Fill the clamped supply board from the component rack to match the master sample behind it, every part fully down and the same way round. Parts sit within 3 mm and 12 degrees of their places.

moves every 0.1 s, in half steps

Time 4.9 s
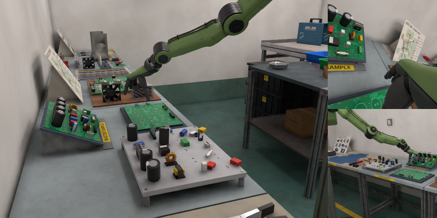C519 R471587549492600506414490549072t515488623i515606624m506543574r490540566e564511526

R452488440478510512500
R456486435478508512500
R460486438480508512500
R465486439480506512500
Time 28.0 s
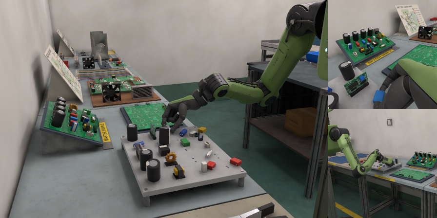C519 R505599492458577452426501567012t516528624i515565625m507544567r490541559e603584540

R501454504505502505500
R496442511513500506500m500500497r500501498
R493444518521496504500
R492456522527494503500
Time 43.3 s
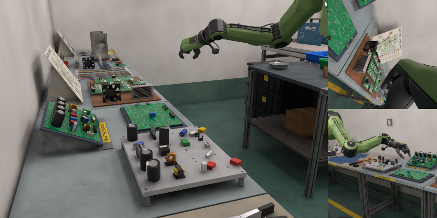C519 R532556599502564577400497506023t515521624i515573625m507544574r490540566e626531576

hold
R499498498500500500500
hold
hold
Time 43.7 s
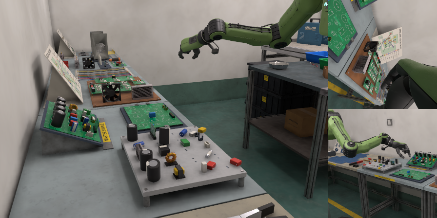C519 R531556598502564577400497505023t515521624i515573625m507544574r490540566e626531575

hold
R500498481501496497500t500501500i500499500
R500496460501490494500t500504500i500497500
R503498437502484492500t501501500i500499500
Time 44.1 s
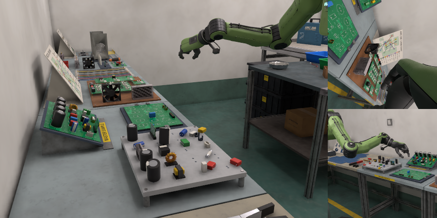C519 R531555594501564577400499502021t515522624i515572625m507544574r490540566e626533574

R503500422503480489500t500504500i500496500
R505500414501478487500t500498500i500501500
R506498411501476487500
R506500411500476488500
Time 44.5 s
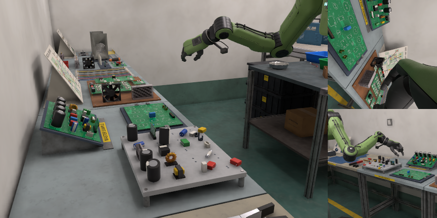C519 R532555577494563577401507486020t515522624i515571625m507544574r490540566e625541567

R504504412498476489500
R506504416497478492500
R505500419498478494500
R507500418497478495500
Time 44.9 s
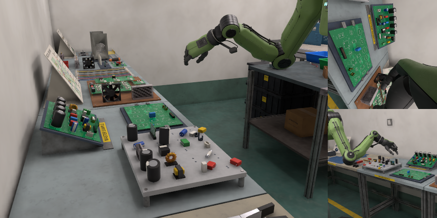C519 R533555560485565575406513470022t515521624i515572625m507544574r490540566e624550555

R506500416495476496500
R508500415495476496500
R508500415493476497500
R508502415494476499500
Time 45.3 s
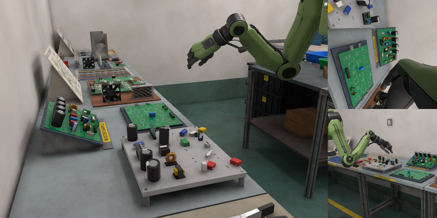C519 R534555542474567569412514454022t515521624i515572625m507544574r490540566e623558540

R509502416494476502500
R509504416492476503500
R509510414492476503500
R507522418493478504500
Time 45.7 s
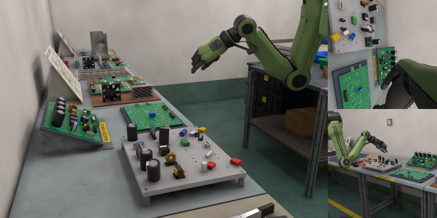C519 R535556525462570560422510439022t515521624i515572625m507544574r490540566e625564522

R503530422494478506500
R502538428494482506500
R503544430495484508500
R503550434496486509500
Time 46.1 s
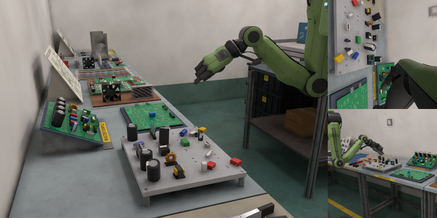C519 R535564509451570552431504428022t515521624i515572625m507544574r490540566e635565502

R505544447
R503524472499496503500
hold
hold
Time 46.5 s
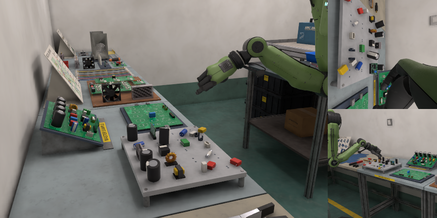C519 R536570503447569549434502425022t515521624i515572625m507544574r490540566e641564493

R499500498
hold
R499492498e500492500
R500480500e500480500
